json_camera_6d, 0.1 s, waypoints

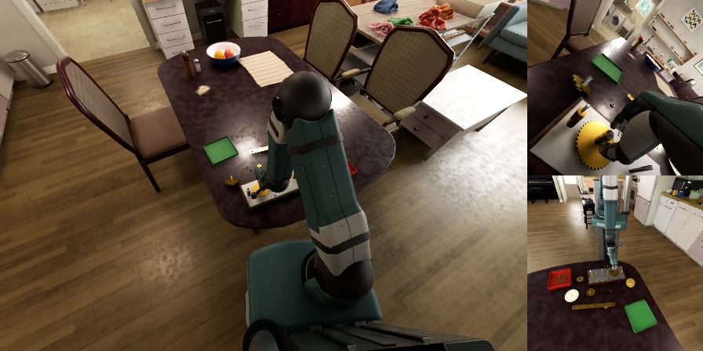R -12 41 909, -1 52 86, -37 -80 47, 15, tips 15 25 124, 16 69 125, 6 42 72. Base. Camera 863, 0 -54 -84
{"arm": {"position": [-0.012, 0.041, 0.909], "rotation": [-0.928, 0.312, -0.202, -0.372, -0.798, 0.474], "gripper": 0.015, "thumb": [0.015, 0.025, 0.124], "index": [0.016, 0.069, 0.125], "middle": [0.006, 0.042, 0.072]}, "base": [0.000, 0.000, 0.000]}

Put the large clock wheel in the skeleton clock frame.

{"arm": {"position": [-0.015, 0.022, 0.882], "rotation": [-0.927, 0.314, -0.205, -0.375, -0.796, 0.475], "gripper": 0.016, "thumb": [0.015, 0.024, 0.124], "index": [0.016, 0.069, 0.125], "middle": [0.006, 0.043, 0.074]}, "base": [0.000, 0.000, -0.001]}
